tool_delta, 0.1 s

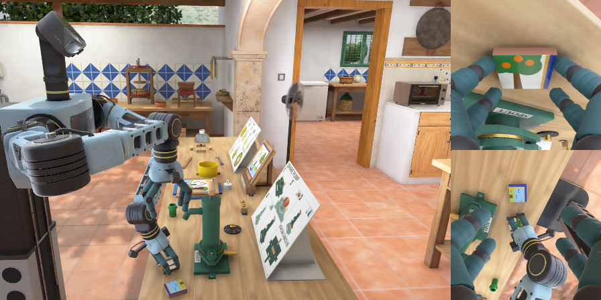R -149 404 815, 0 100 0, -90 0 -44, 67, tips 19 -42 131, 19 42 131, -19 41 131, -19 -42 131. L -185 684 973, 30 93 22, -58 0 81, 56, tips 19 35 131, 19 -37 131, -19 -35 131, -19 35 131. Base. Camera 706, 0 29 96, 100 -1 0

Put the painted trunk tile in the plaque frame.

R500500500500500500501t500500500i500500500m500500500r500500500 L500501501500500500483t500493499i500512498m500510498r500490498
